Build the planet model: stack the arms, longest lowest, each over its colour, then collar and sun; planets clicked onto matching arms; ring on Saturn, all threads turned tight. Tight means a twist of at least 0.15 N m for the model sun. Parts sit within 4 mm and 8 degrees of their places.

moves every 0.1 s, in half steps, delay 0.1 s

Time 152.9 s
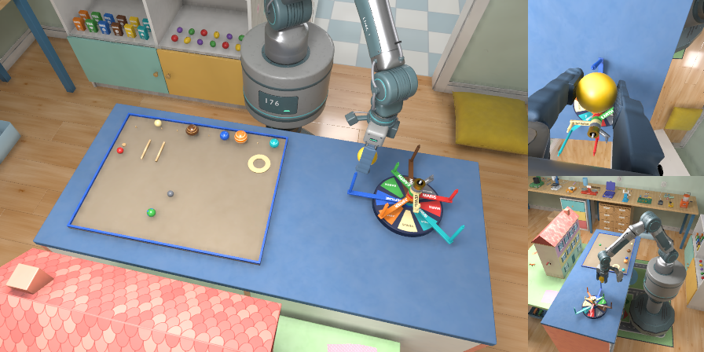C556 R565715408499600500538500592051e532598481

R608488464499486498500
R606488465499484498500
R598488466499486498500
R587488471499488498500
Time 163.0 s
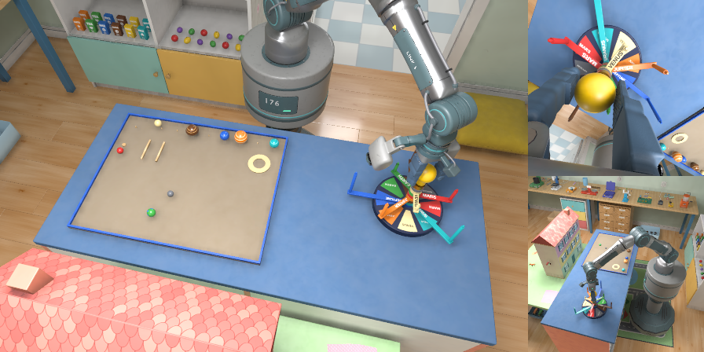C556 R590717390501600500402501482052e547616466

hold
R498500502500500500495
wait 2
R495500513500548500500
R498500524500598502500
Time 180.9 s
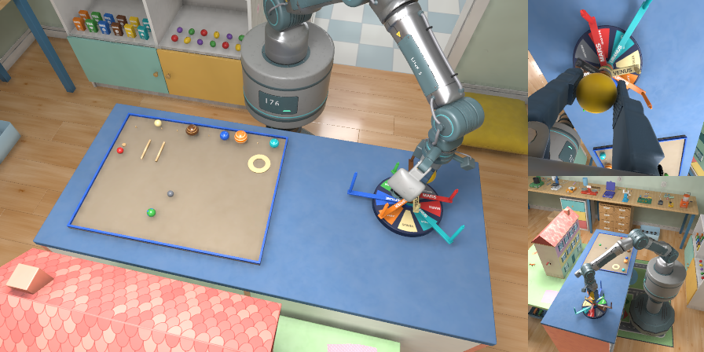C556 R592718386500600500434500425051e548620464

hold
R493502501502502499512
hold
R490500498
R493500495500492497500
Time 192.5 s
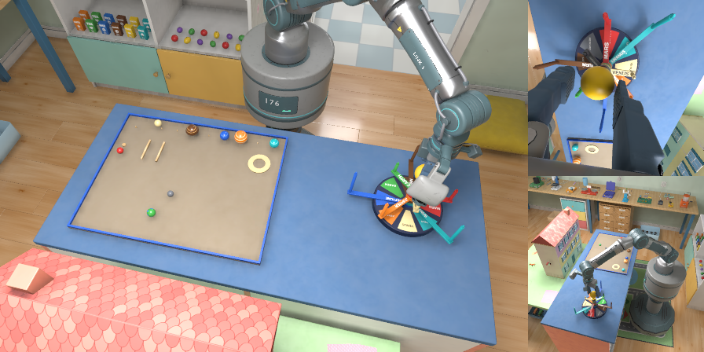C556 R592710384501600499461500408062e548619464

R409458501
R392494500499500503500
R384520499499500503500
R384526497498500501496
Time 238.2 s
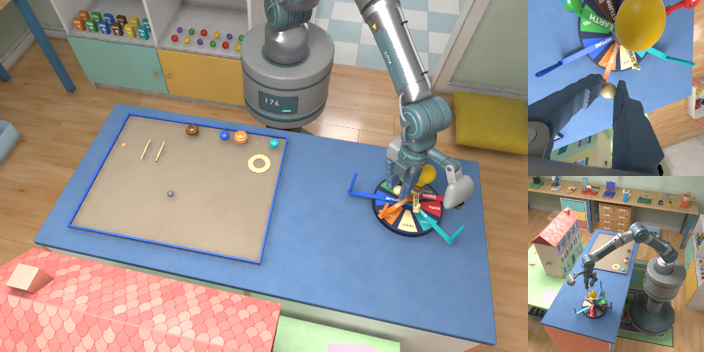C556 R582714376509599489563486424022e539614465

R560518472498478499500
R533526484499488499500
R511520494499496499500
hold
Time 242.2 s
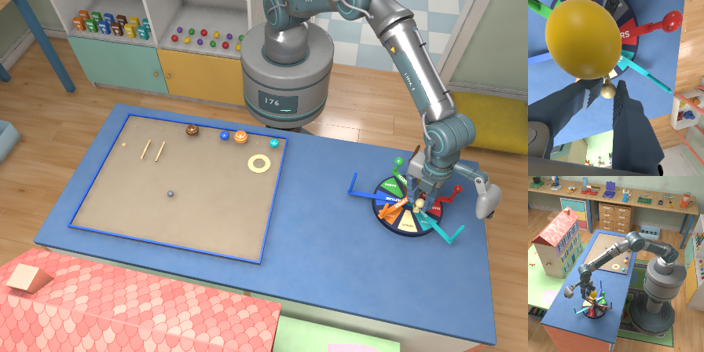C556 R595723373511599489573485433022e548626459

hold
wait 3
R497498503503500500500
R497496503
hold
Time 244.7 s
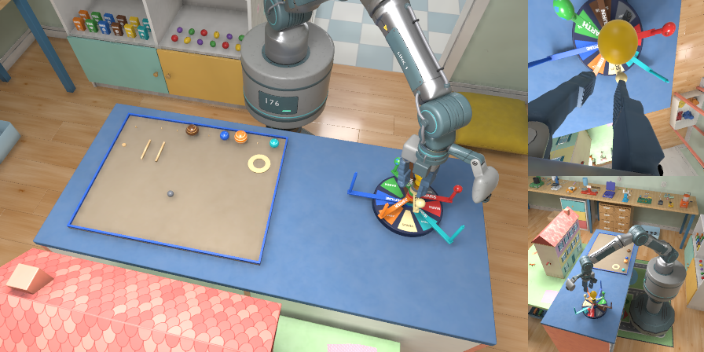C556 R586710378510599491574486434036e543617464

R396520558503494503500
R395522557503494503500
R394522559503494503500
R394522557503494503500
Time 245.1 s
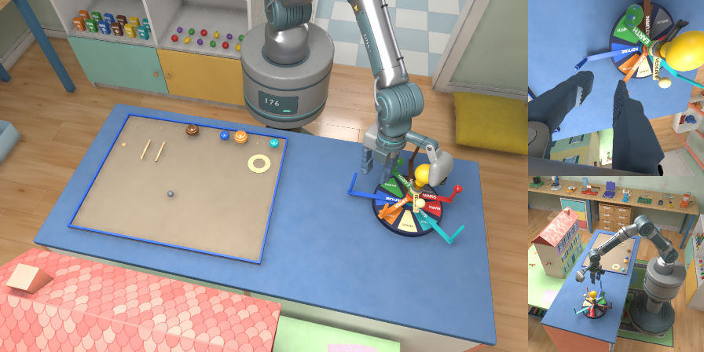C556 R563714391509599492577488438036e530603474

R396522556503494503503
R396522557503494503500
R397522557503494503500
R396520559502492503500
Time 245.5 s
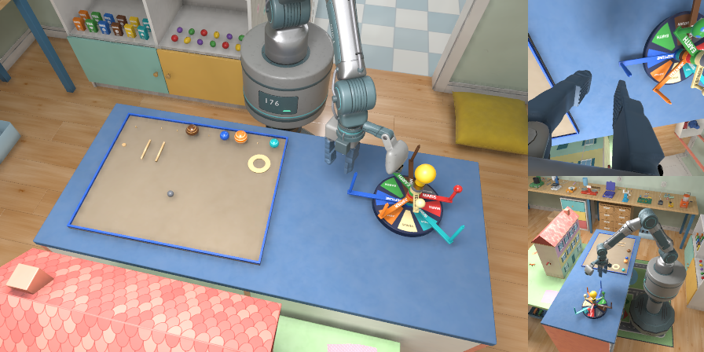C556 R544717401509599494580489441039e522598478

R397522559502492503500
R397522556502494503503
R397522556502494503500
R396522558503494505500
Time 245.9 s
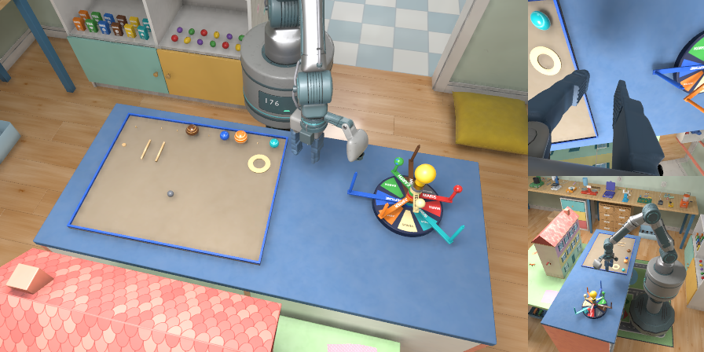C556 R523722412508600495583491445042e514594484

R396522556502494506500
R396522557502494503500
R395522555502494503500
R396522556502494503503
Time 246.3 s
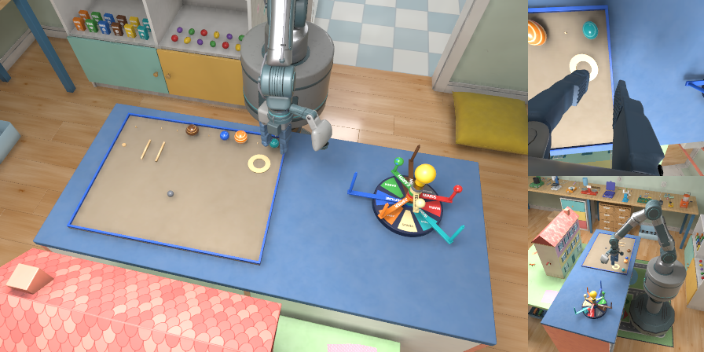C556 R501726424506600497586493449042e505591488

R398524555500494504500
R396524557500494504505
R396522555503494505500
R396522556503494505500
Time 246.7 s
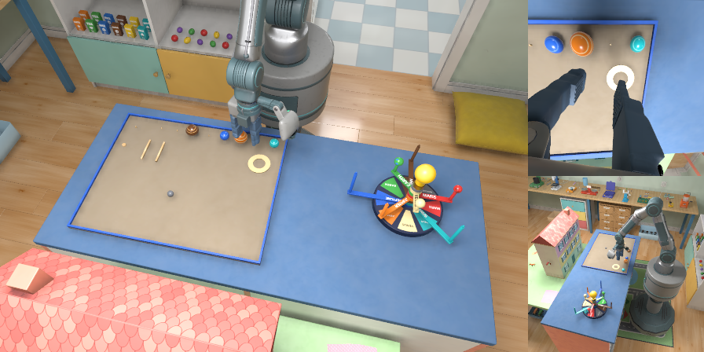C556 R480730435505600497588494453047e496591491

R396524556503494505500
R396524555502494504500
R395522554502494504500
R395522554503494505503
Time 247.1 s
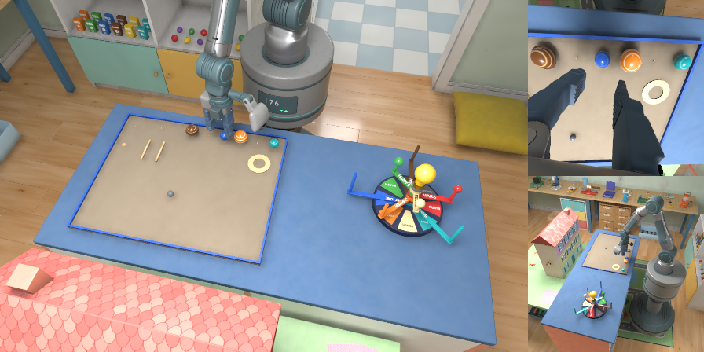C556 R459735446503600499590496457047e486592493

R403522552503494505500
R411520546500494504500
R431516536500496504500
R452510525502496504500
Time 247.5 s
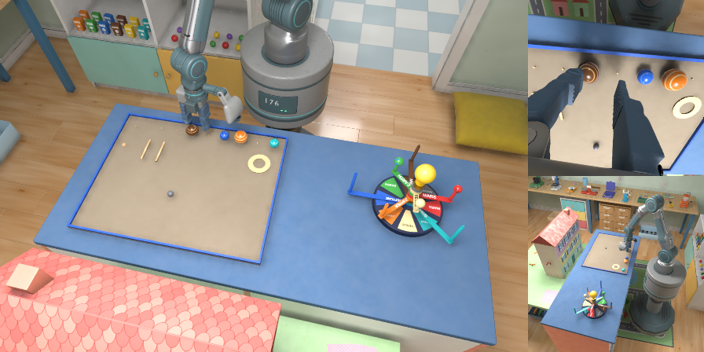C556 R438739457501600499592498461050e473595495

R474506511
hold
hold
hold
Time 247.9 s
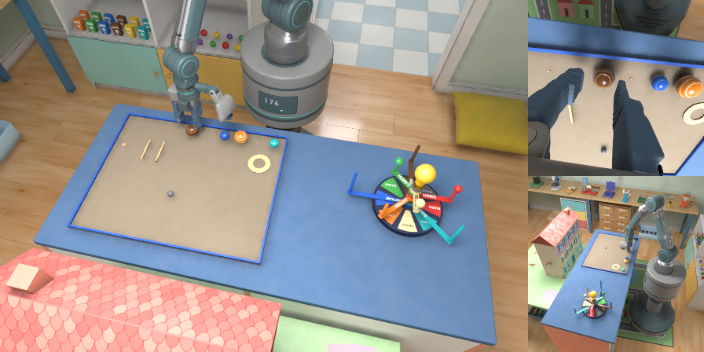C556 R435740459501600500592499462050e471596496

hold
R503500501
R504502500
R504502500
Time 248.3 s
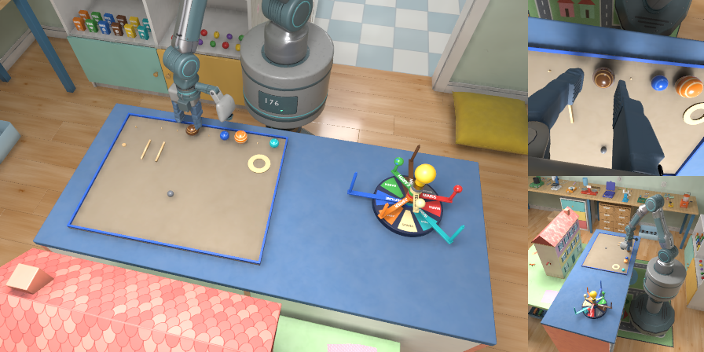C556 R435740459500600500592500462050e471596495

hold
hold
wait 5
R500518500
R498538501
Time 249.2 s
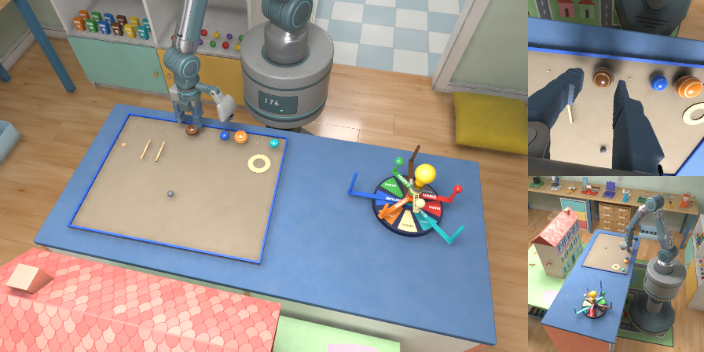C556 R435740459500600500592500462050e471596495

R498550501
R498548501
R499538503
R497528503
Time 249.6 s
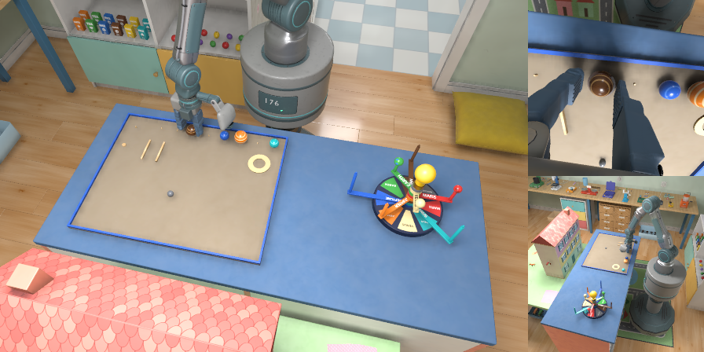C556 R435749458501600500592500462050e466601490

R499514503
R501506502
hold
R501502502500500500484
hold
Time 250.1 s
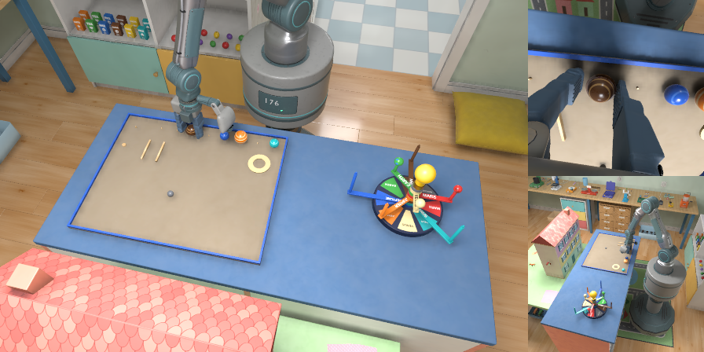C556 R434752459500600500592500462050e464603489

hold
hold
hold
hold
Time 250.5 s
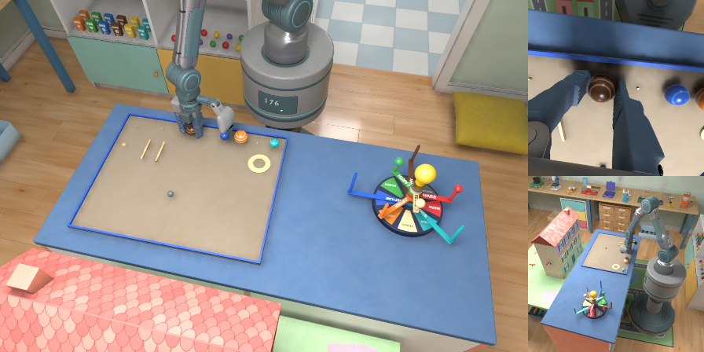C556 R434752459500600500592500462041e464603489

R503500501500500500490
hold
hold
hold
R501476502
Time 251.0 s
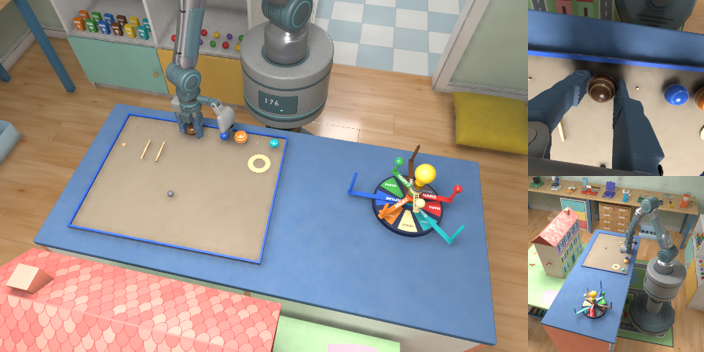C556 R434752459501600500592500462041e464603489

R506450500
R538440493
R576450484
R598464476
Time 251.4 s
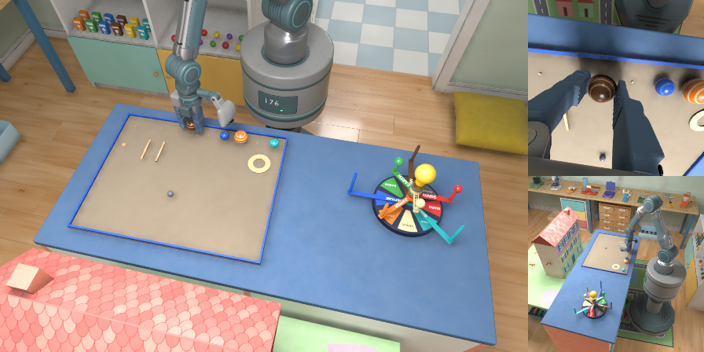C556 R437744458501600500592500462041e470598493

R609476475500500500500
R613484475
R613486475
R613486475
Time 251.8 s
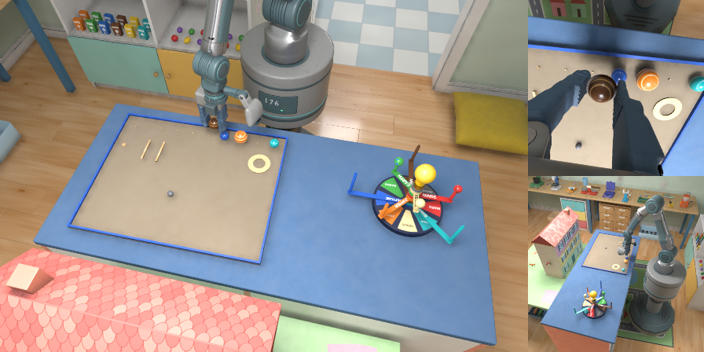C556 R458738453499600501592501462041e484592494

R612486473
R615486474
R612486473
R612486473499500498500
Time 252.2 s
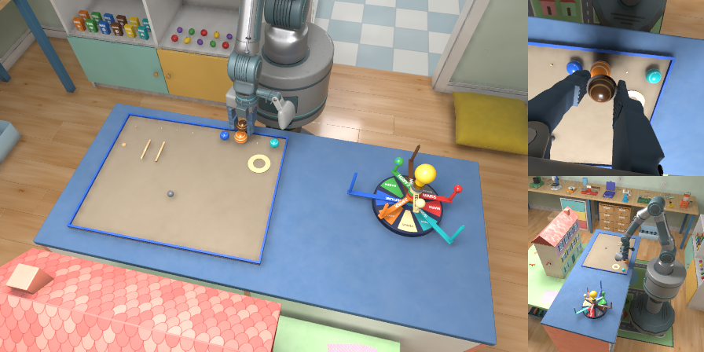C556 R481735447499600500592501462041e496589494

R612484473
R614484472
R614486472
R612486473
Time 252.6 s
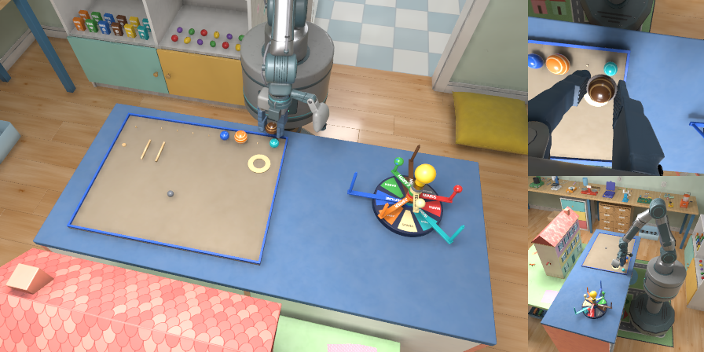C556 R504731442499600500592501462041e507588495

R612486473
R612486473
R614486472
R612486473
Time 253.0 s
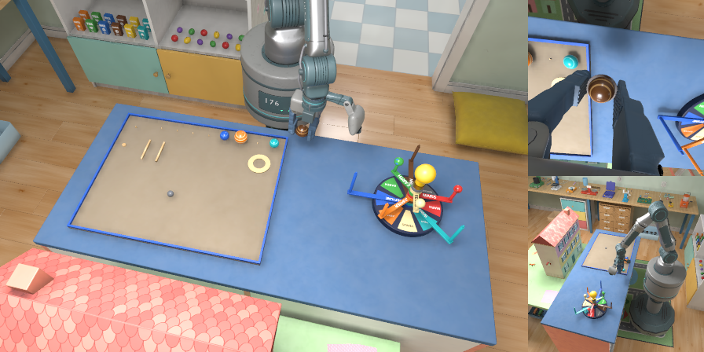C556 R527728436499600500592501462041e517589494

R612486473
R612486473499500498500
R614484472
R614486472
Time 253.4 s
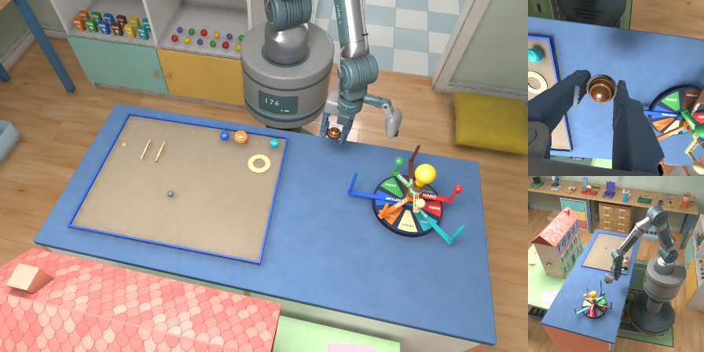C556 R550725431499600500592501462041e526591491

R612486473
R612486473
R612484473
R610484474
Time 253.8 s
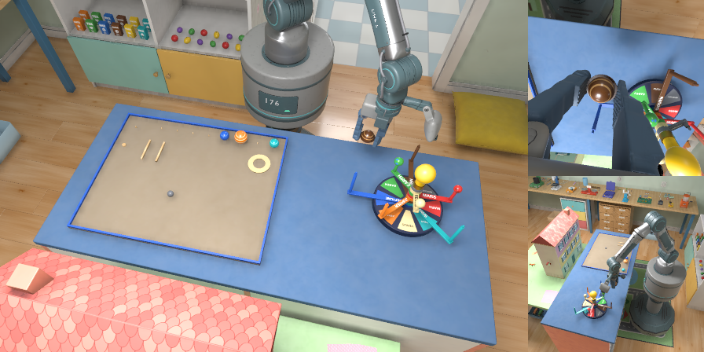C556 R573721425499600500592501462041e536596487

R609486475
R602490475
R592494477
R569504484
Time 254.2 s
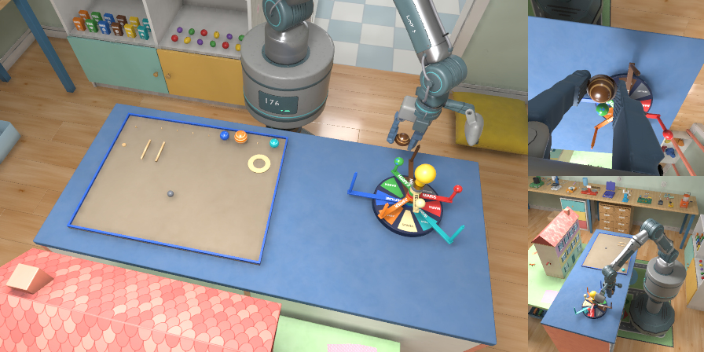C556 R595718419499600500592501462041e548603483

R544510492
R520510496
hold
hold
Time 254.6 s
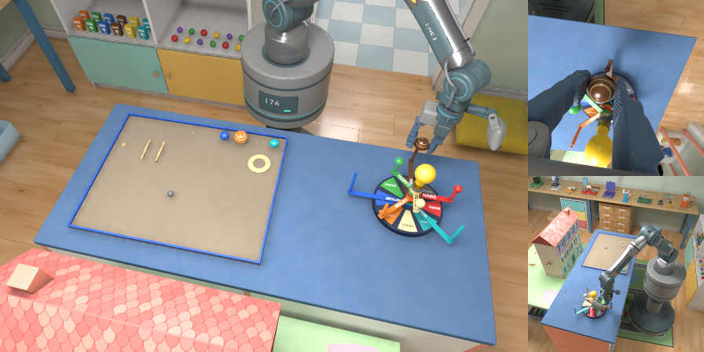C556 R606720417500600500592500462041e554608480

hold
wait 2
R497500503
R495500504
hold
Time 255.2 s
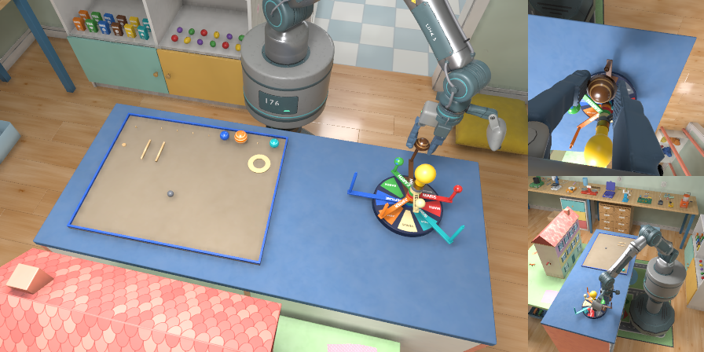C556 R606720417500600500592500462041e553608480

hold
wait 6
R505502517
R510508530502500499500
R510512528
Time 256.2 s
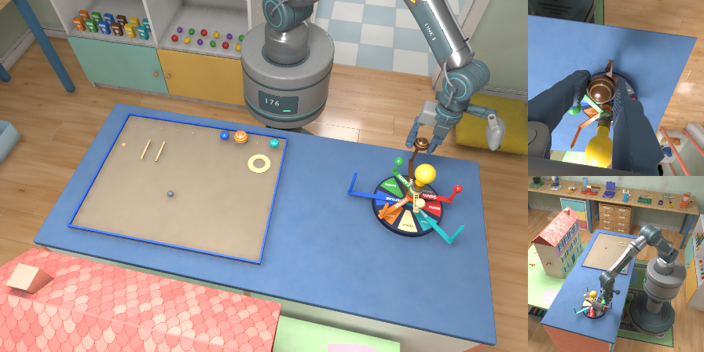C556 R606720418500600500592500462041e553608481

R504516516
R501516508
R500516504499500498500
hold
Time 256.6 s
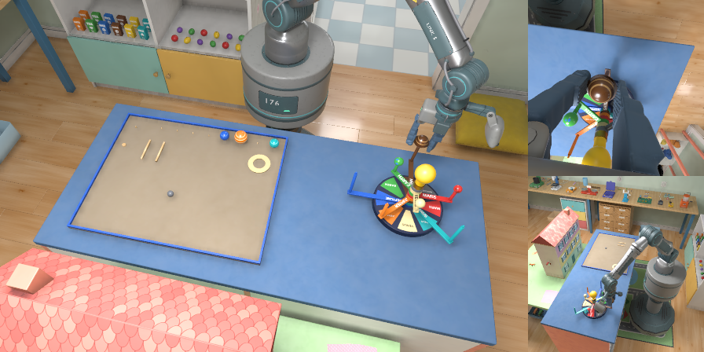C556 R608723422500600501592500461041e555608482

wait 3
R499506503
R499512503
R497516503
R497520503
R497524503
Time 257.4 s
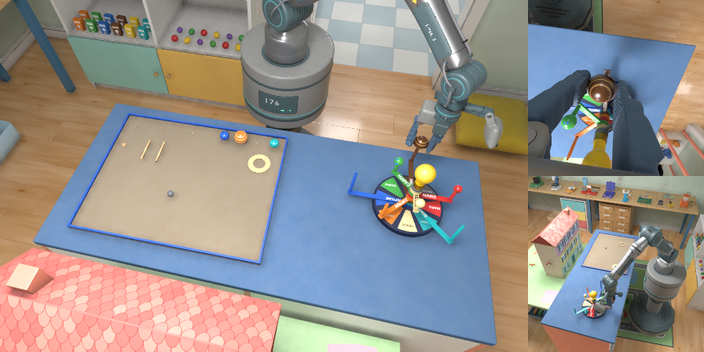C556 R608723422501600500592500461041e555608481

R497528503
R497532503
R495536504
R500502500
hold
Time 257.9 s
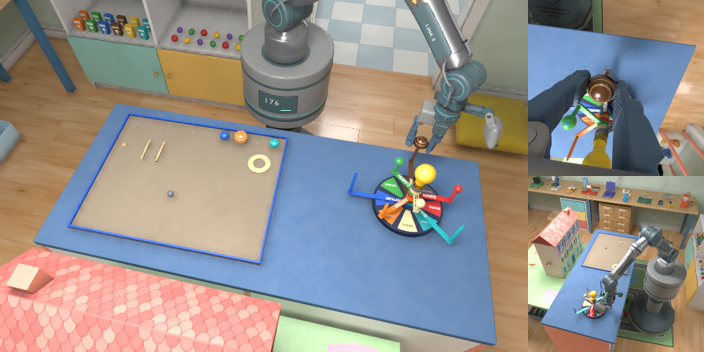C556 R608724422501600500592500461041e555608481

hold
R498502501
hold
hold
R498500501
R498496501
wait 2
R498498501
R498500501501500502511
hold
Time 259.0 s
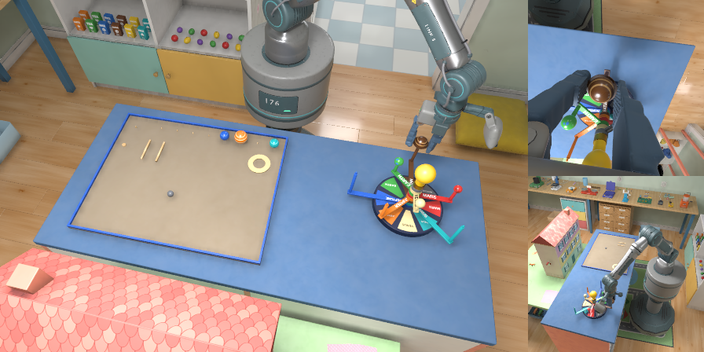C556 R608724422501600500592499461041e555608481

hold
hold
hold
R501498502
R503494501
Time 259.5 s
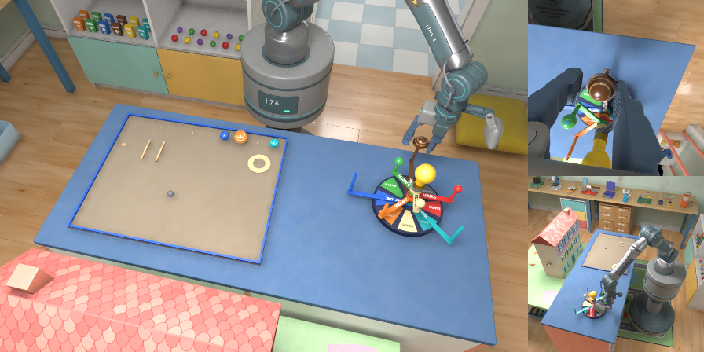C556 R608724421500600501592500461052e555608481

hold
R501498502
hold
hold
R499476503
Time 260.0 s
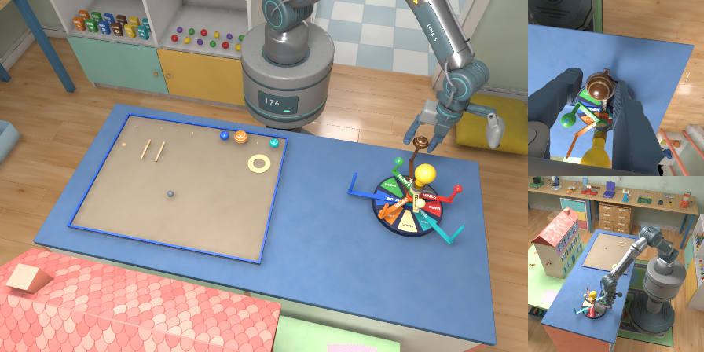C556 R609723421500600501592500461052e555608481

R497450503499498498500
R485424506499494498500
R468420511500490500500
R438444518500478500500
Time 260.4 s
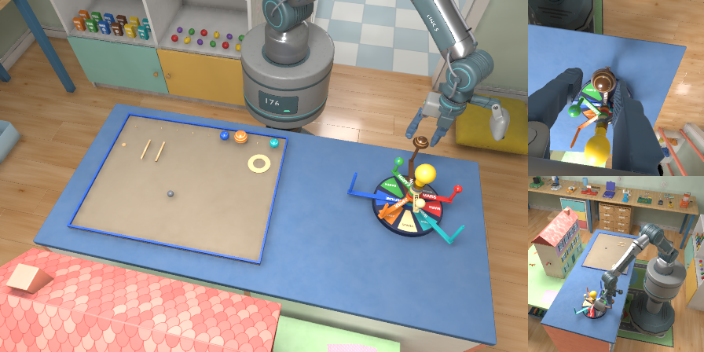C556 R608714422501600501593499463052e552604484

R413484524499468498497
R400518528499464498500
R398530530500464498496
R400538531500462500500
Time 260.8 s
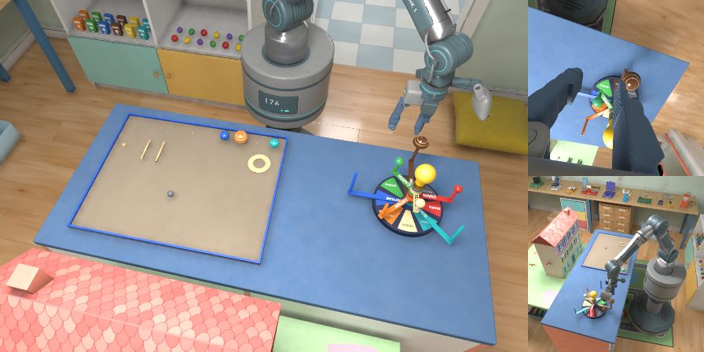C556 R592708426502600500598498482049e541596491

R399538530500462500500
R401540529500464500500
R399538528500464498500
R399538530502464500500
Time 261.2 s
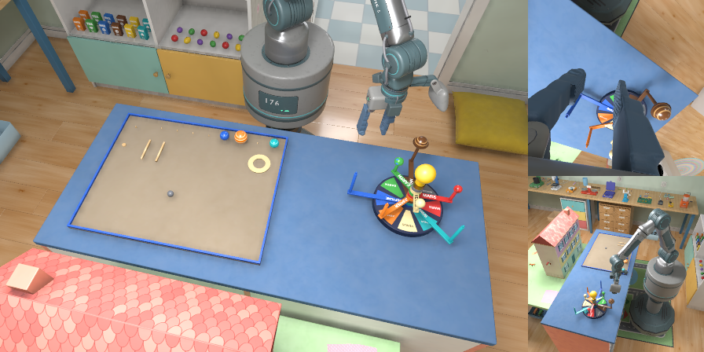C556 R569717432503600501599497512048e530591495

R399538530502462500496
R402538530500462500500
R400538530500464500495
R400538530500464500500
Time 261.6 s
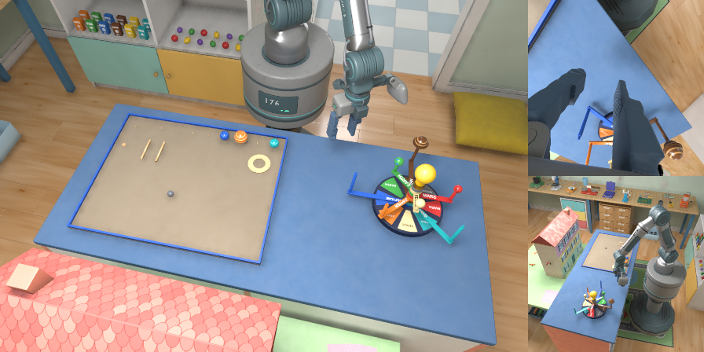C556 R551724437504600502594495535046e524589495

R400540529500462500500
R402540528501462498500
R401540529501464498497
R400538528502464501500
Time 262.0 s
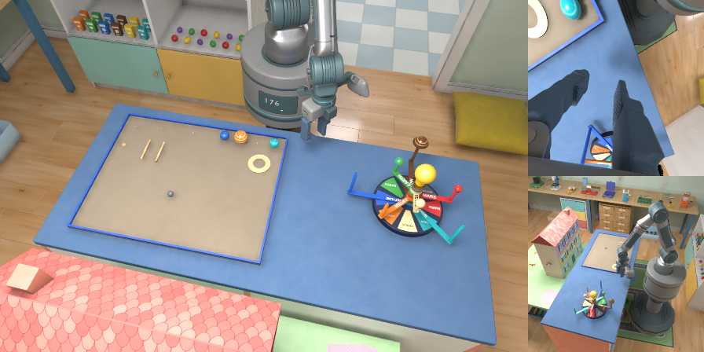C556 R531731443505600503581494558043e517589493

R401538528502464501500
R409536526501466501500
R419532523500470500500
R439526518500476503500
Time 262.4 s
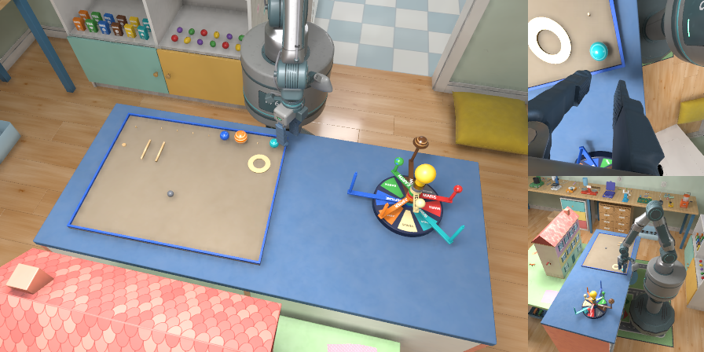C556 R511739448505600505564493577040e508591489

R457518513500484503500
R479510508501492502500
R492504503
hold
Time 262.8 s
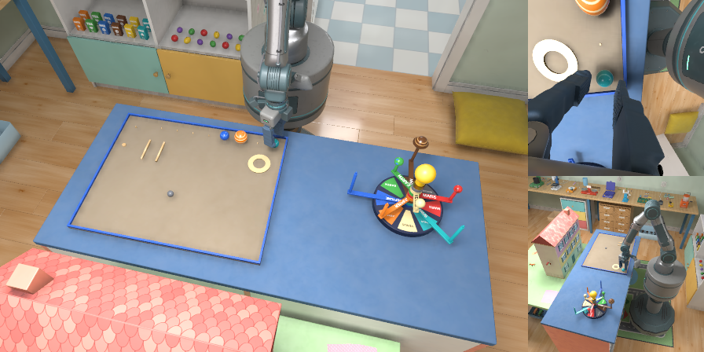C556 R501743451504600506554493584040e503592486

hold
hold
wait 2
R501502502
hold
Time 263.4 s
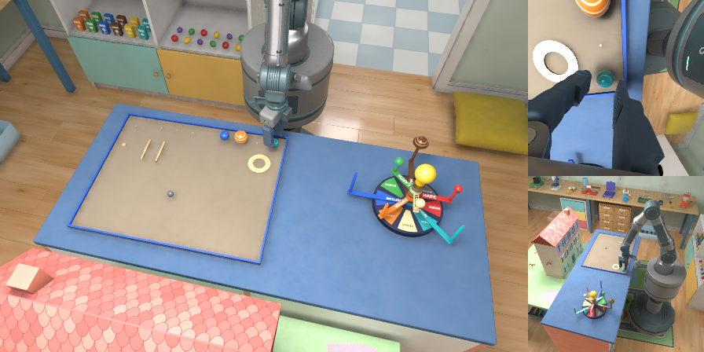C556 R501743451504600506554493584040e503592486

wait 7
R500516500
R502530499
R502540499
R502538499
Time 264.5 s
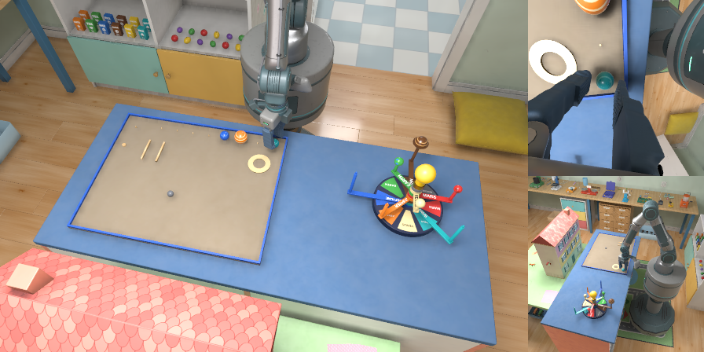C556 R501746450504600506554493584040e503594483

R499532498
R498522497
hold
R500504500
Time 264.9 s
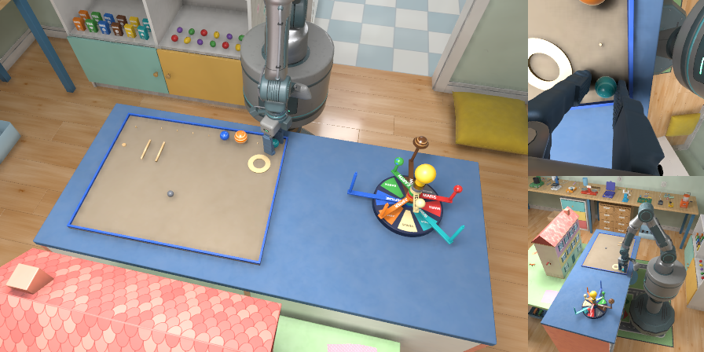C556 R501752450504600506554492584040e502598477

hold
R499502503498500501482
hold
hold
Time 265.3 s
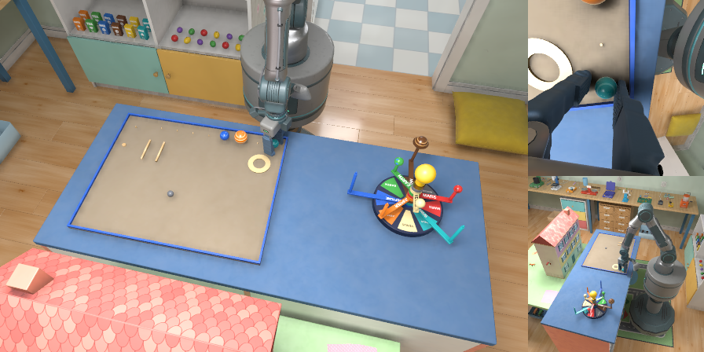C556 R501752450504600506554493584040e502598476

hold
hold
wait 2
R501502502500498500490
hold
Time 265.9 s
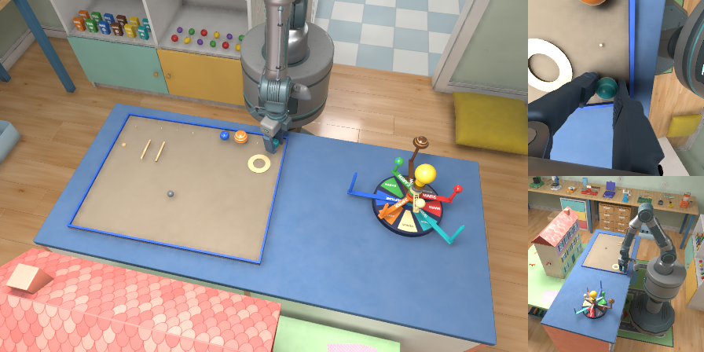C556 R501752450504600506554493584029e502598477

R500502500500500500500
hold
hold
hold
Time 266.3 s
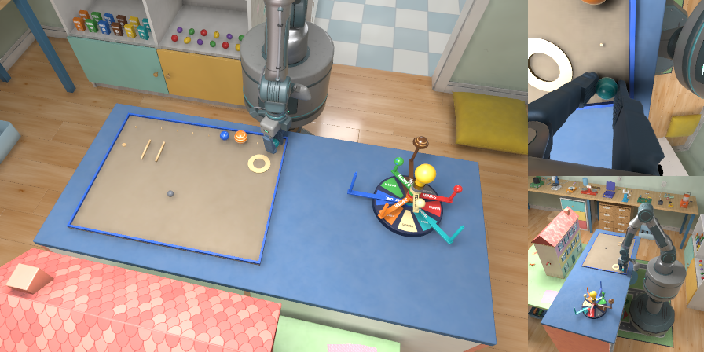C556 R501752450504600506553493584029e502598477

R503478501
R507452496
R523432480
R540426459
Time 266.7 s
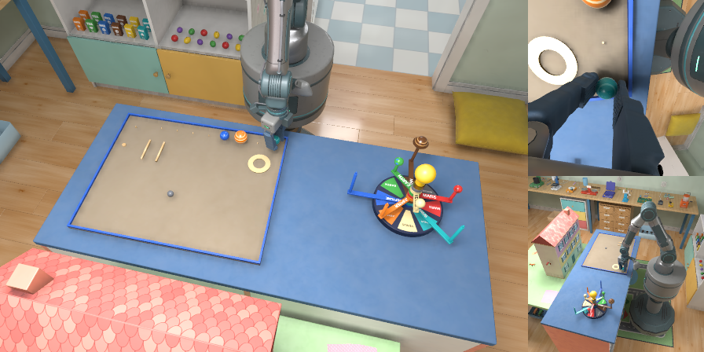C556 R502746449503600505553494584029e503595481

R553424446
R558426443
R558430443
R556434444
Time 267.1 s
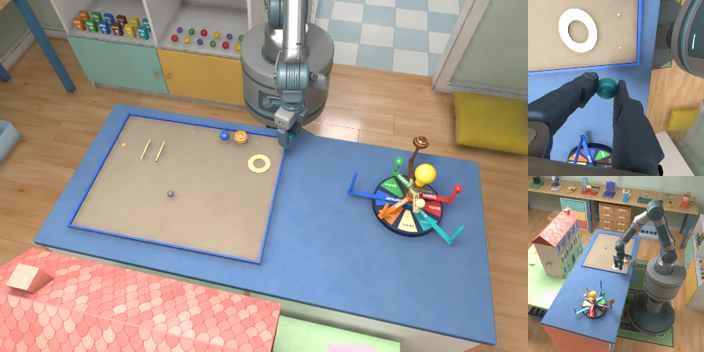C556 R513730438503600506553493584029e509590490

R548444452
R536458464
R520476482
hold
